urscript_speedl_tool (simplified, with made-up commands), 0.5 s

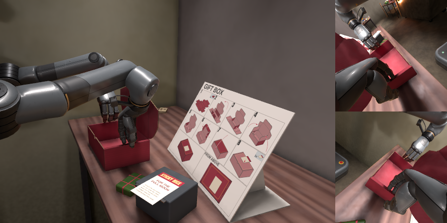R -122 330 736, 5 99 -9, -49 10 86, 30, tips 17 23 124, 26 70 125, 6 70 124, -15 71 121. L -258 329 980, -5 99 9, -49 -10 86, 30, tips 17 -23 123, 26 -69 124, 6 -70 125, -15 -71 121. Base. Camera 429, 0 29 96, 100 -2 0

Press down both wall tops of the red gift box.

right: speedl(in_tool([0.000, 0.003, 0.032, 0.00, 0.00, 0.00]), a=5)
right: rq_move(171)
right: set_thumb([0.000, 0.000, 0.000])
right: set_index([0.000, 0.000, 0.000])
right: set_middle([0.000, 0.002, 0.000])
right: set_ring([0.000, 0.000, 0.000])
left: speedl(in_tool([0.000, -0.004, 0.031, 0.00, 0.00, 0.00]), a=5)
left: rq_move(170)
left: set_thumb([0.000, 0.000, 0.000])
left: set_index([-0.001, -0.003, 0.002])
left: set_middle([0.000, -0.002, 0.000])
left: set_ring([0.000, 0.000, 0.000])
set_base([0.000, 0.000, 0.000])
